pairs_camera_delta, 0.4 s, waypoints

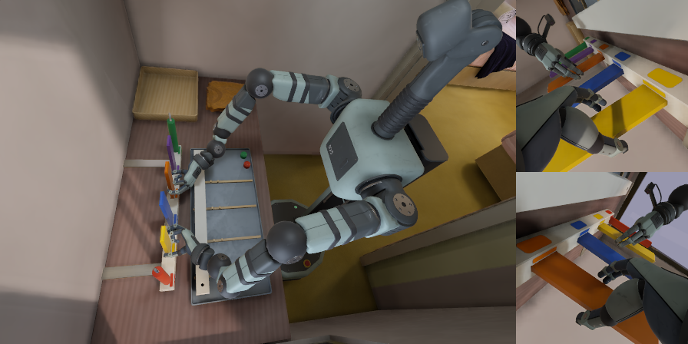R -313 37 871, -98 19 11, 11 87 -48, 61, tips 13 3 105, 20 76 105, 5 76 106, -9 34 55. L -291 230 774, -97 19 12, 11 86 -49, 60, tips 13 -3 105, 20 -76 105, 5 -76 105, -9 -34 55. Base. Camera 1727, 19 -50 -84

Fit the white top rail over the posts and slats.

R: position x=+67 y=-15 z=+10 rotation rx=-6.5 ry=+7.2 rz=-0.1 grip=+1 thumb thumb_x=+0 thumb_y=+0 thumb_z=+0 index index_x=+0 index_y=+0 index_z=+0 middle middle_x=+0 middle_y=+0 middle_z=+0 ring ring_x=+0 ring_y=+0 ring_z=+0 | L: position x=+68 y=-3 z=+3 rotation rx=+6.2 ry=+1.7 rz=-4.5 grip=+1 thumb thumb_x=+0 thumb_y=+0 thumb_z=+0 index index_x=+0 index_y=+0 index_z=+0 middle middle_x=+0 middle_y=+0 middle_z=+0 ring ring_x=+0 ring_y=+0 ring_z=+0 | base forward=+0 left=+0 turn_left=+0.0
